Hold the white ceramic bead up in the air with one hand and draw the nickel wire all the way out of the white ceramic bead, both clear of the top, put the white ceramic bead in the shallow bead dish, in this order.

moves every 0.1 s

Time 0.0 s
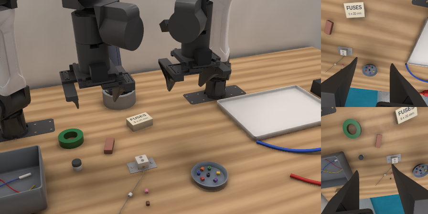C530 R463587395498600501594501535075 L513587414501600502594499534075

R500500500500500500460
R501501498500501500460
R503504496501503500466
R506508492502506500500
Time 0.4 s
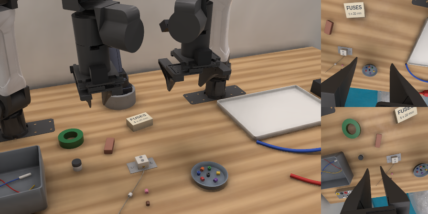C530 R463588394498600502595501532026 L513587414501600502594499534075

R509512486504510500500
R512515482505514500500
R516517479505516500500
R518517477506517500500
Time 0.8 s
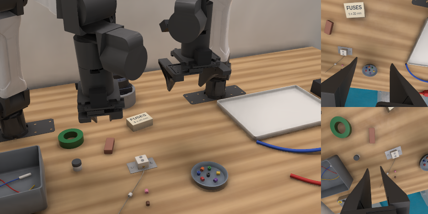C530 R468594387498600509599500514026 L513587414501600502594499534075

R518517475506518500500
R518518475506518501500
R519519475506518501500
R519520475506518500500
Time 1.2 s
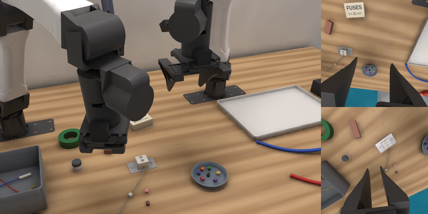C530 R475601378501598518599501490026 L513587414501600502594499534075

R518523475506518500500
R517525476506517500500
R515527479505515500500
R511524484504512500500
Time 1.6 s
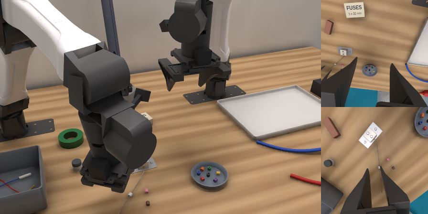C530 R481611370505597524595503469026 L513587414501600502594499534075

R508519488503509500500
R506512492
R503506496501502500500
hold
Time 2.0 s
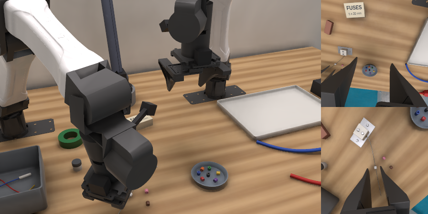C530 R482614367506596526593504463026 L513587414501600502594499534075

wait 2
R500505498500501500500
R499510498500501501500
R497518498501501502500
R495522498501501502500
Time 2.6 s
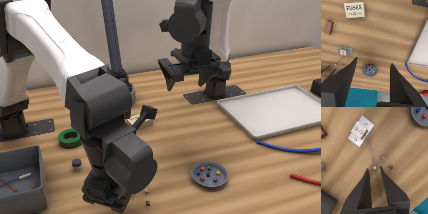C530 R482617366506597525593504463026 L513587414501600502594499534075

R496520499
R497515500
R499511500
R499510500500500501500
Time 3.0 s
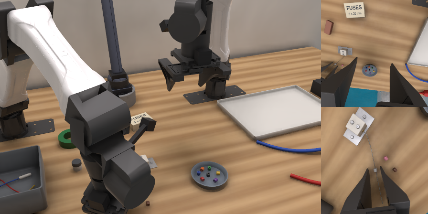C530 R481623366505596526593505462026 L513587414501600502594499534075

hold
hold
R498504500500501501496
hold
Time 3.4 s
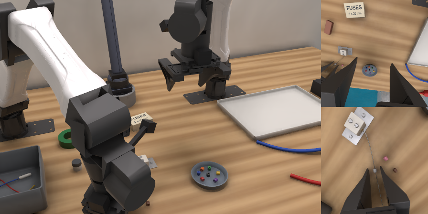C530 R482624366505597525592505462022 L513587414501600502594499534075

R498505501501500501496
hold
R498505500501500502496
hold
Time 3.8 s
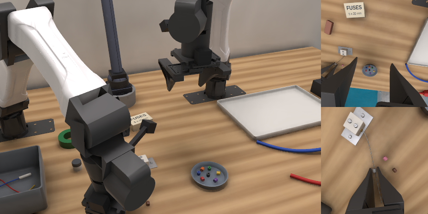C530 R482624366505597526592505462014 L513587414501600502594499534075

R497504500500500501496
R498504500500500501500
R498505501501500501497
hold
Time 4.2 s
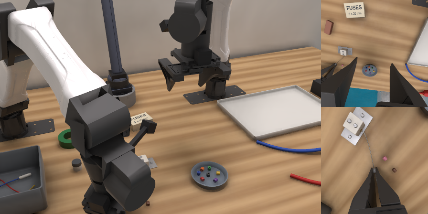C530 R482624366506597526592505462007 L513587414501600502594499534075

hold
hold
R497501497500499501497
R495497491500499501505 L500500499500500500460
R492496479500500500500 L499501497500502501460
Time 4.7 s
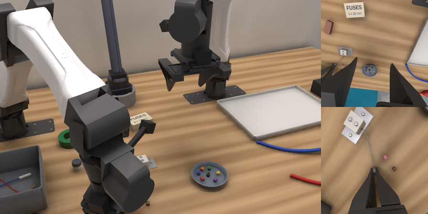C530 R481623365505597526593505463007 L514587414501600502594499534075

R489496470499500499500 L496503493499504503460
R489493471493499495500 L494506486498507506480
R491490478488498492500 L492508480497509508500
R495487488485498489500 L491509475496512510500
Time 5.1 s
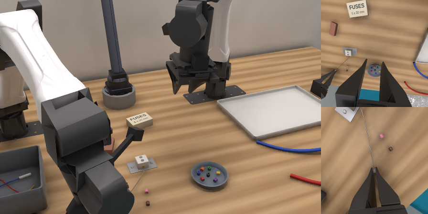C530 R477621355510598518593497463007 L511589409494600500596506526033

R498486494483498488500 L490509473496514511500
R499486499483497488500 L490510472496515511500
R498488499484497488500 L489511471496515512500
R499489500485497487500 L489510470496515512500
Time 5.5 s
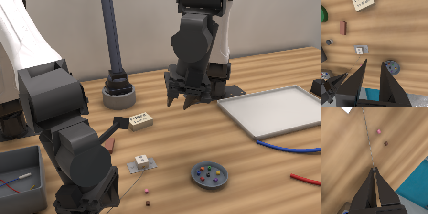C530 R477617353526596497592474470007 L507593399479598498597521506033

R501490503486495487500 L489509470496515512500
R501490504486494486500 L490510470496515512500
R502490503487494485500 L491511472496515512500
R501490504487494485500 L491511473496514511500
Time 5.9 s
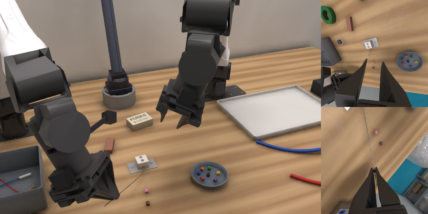C530 R477613354544588482587453483007 L503596388463593499592536486033

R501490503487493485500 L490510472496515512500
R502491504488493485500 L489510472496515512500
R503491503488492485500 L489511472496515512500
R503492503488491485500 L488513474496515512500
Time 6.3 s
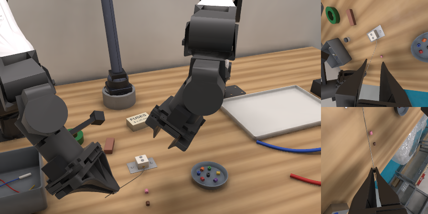C530 R478611355562574472577436500007 L499600378449586503580549466033

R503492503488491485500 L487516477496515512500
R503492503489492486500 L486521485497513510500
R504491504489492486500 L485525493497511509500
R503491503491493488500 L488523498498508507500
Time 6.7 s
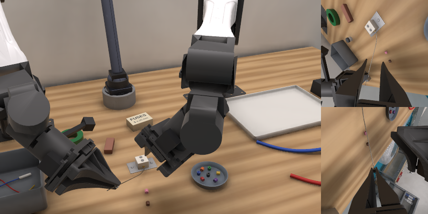C530 R479608355577556470563424518007 L493607372439578510565557450033

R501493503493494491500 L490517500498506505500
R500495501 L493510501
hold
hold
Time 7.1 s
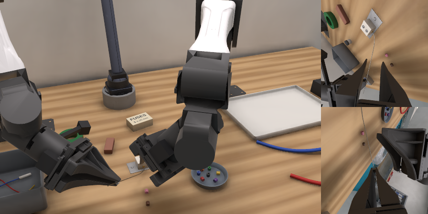C530 R479607356582549470556421525007 L491611371436576511560559445033

hold
L495504502
L490507502
L486510503500500500500
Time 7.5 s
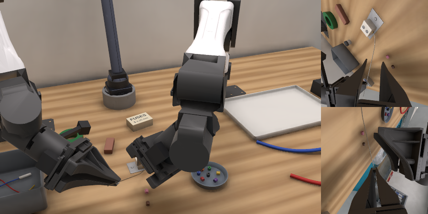C530 R479607356582549470556421525007 L489613372436576512560559445033

L484511502
L486511503
L490509502
L494507502
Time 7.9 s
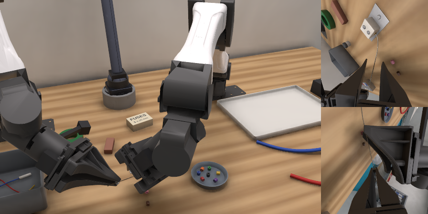C530 R479607356582549470556421525007 L484617373436576511560559445033

L498503501500500499467
hold
hold
hold
